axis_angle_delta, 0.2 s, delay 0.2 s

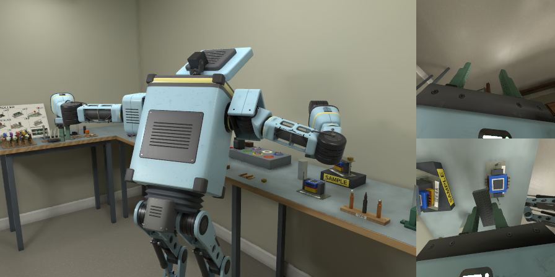R 279 -497 164, 1 1 -100, -94 35 -1, 29. L 120 814 174, 0 0 -100, -91 -41 0, 64. Base. Camera -1225 -632 541, 90 39 -20, 40 -92 -1

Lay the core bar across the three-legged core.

right position: -5.0 -0.7 -3.9; rotation: -0.06 0.08 -0.99 8.1; gripper: 0.0
left position: 0.0 0.0 0.0; rotation: 0.30 0.95 -0.01 0.1
base: 0.0 0.0 0.0
